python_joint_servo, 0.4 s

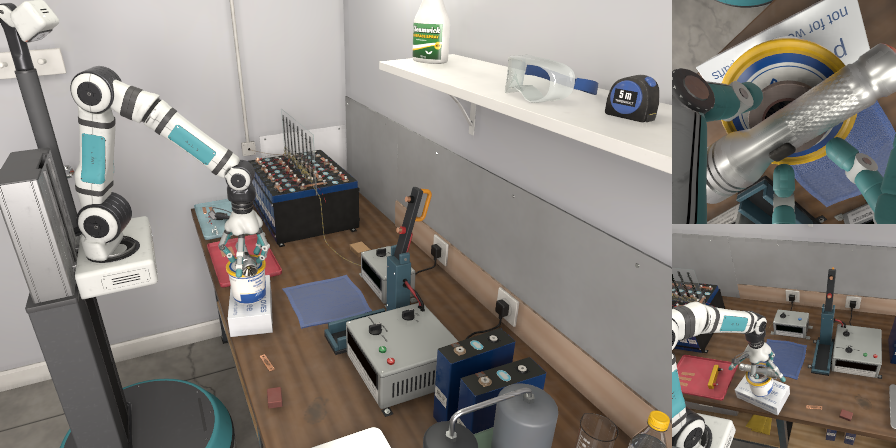R joints 20 4 128 0 51 -17, 415 -126 205, -5 2 -100, 100 -5 -5, 64, tips 0 -38 146, 112 -36 130, 25 34 146, -24 33 146, -111 -36 131. Torso joints 602. Camera 219 -1449 950, 30 84 -45, 93 -36 -4
arm.servo_j([0.347, 0.070, 2.235, 0.007, 0.890, -0.303])
arm.gripper.move(0.064)
arm.move_thumb(0.000, -0.038, 0.146)
arm.move_index(0.112, -0.036, 0.130)
arm.move_middle(0.025, 0.034, 0.146)
arm.move_ring(-0.024, 0.033, 0.146)
arm.move_little(-0.111, -0.036, 0.131)
torso.move(0.602)

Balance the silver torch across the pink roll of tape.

arm.servo_j([0.348, -0.016, 2.181, 0.006, 1.028, -0.303])
arm.gripper.move(0.080)
arm.move_thumb(0.000, -0.048, 0.146)
arm.move_middle(0.029, 0.039, 0.146)
arm.move_ring(-0.029, 0.039, 0.146)
arm.move_little(-0.112, -0.037, 0.130)
